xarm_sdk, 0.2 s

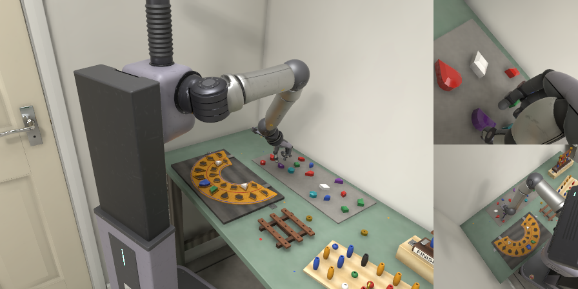R 521 -167 805, 0 0 -100, 91 -41 0, 15, tips 13 20 104, 13 59 105, 6 37 62, -9 34 55. Base. Camera -570 -684 1527, 69 54 -49, 62 -78 1
arm.set_servo_cartesian([521.4, -166.9, 805.2, 180.0, -0.1, 65.9])
arm.set_gripper_position(163)
arm.move_thumb(12.6, 19.9, 104.2)
arm.move_index(13.0, 59.1, 104.9)
arm.move_middle(5.5, 36.8, 62.3)
arm.move_ring(-8.8, 34.0, 55.3)
base.move(0.0, 0.0, 0.0)

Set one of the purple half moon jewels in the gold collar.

arm.set_servo_cartesian([520.8, -167.1, 793.1, 180.0, -0.1, 68.0])
arm.set_gripper_position(167)
arm.move_thumb(12.7, 19.7, 104.2)
arm.move_index(13.0, 59.6, 104.6)
arm.move_middle(5.5, 36.7, 61.5)
arm.move_ring(-8.8, 34.0, 55.4)
base.move(-0.1, 0.1, 0.0)
